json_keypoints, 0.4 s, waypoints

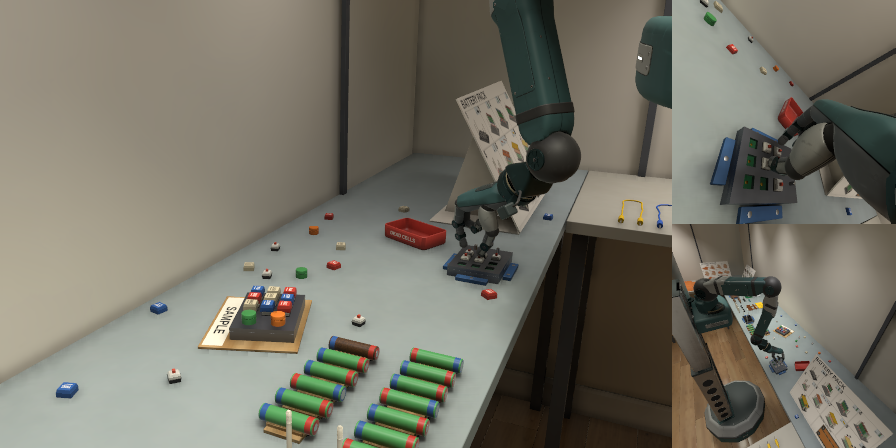R 370 -219 44, 8 -23 -97, 89 -43 17, 11, tips 14 29 124, 15 66 126, 7 44 74. Base. Camera 163 833 426, 39 -87 -31, -91 -41 1
{"arm": {"points": [360.9, -192.1, 160.3, 356.0, -212.7, 41.1, 383.9, -226.0, 46.4], "thumb": [14.0, 28.9, 123.6], "index": [15.4, 66.4, 125.8], "middle": [6.7, 44.0, 73.8]}, "base": [0.0, 0.0, 0.000]}

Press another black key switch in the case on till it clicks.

{"arm": {"points": [362.1, -193.0, 166.6, 356.4, -213.4, 47.3, 386.5, -227.8, 53.1], "thumb": [16.0, 26.5, 124.6], "index": [15.4, 66.2, 125.8], "middle": [6.7, 43.9, 73.9]}, "base": [0.1, 0.0, 0.000]}
